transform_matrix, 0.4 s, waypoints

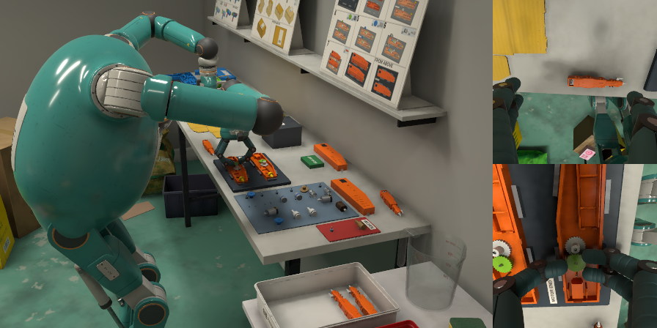R 386 20 21, 1 -1 -100, -100 0 -1, 15, tips 0 -17 129, 12 16 131, -12 16 130. L 368 273 106, -1 0 -100, 0 -100 0, 126, tips 0 75 145, 12 -74 147, -12 -74 147. Base. Camera -22 -1415 661, 27 88 -39, 95 -30 -2
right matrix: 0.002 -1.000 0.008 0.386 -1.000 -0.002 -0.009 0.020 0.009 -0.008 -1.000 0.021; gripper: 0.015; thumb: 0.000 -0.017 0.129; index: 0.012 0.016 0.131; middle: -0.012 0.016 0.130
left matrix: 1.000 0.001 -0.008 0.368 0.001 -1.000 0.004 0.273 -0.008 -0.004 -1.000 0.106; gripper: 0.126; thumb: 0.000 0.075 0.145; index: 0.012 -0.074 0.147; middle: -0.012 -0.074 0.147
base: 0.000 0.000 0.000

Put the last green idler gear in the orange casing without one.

right matrix: -0.001 -1.000 0.009 0.386 -1.000 0.001 -0.008 0.020 0.008 -0.009 -1.000 0.021
left matrix: 1.000 0.000 0.000 0.367 0.000 -1.000 0.000 0.272 0.000 0.000 -1.000 0.106
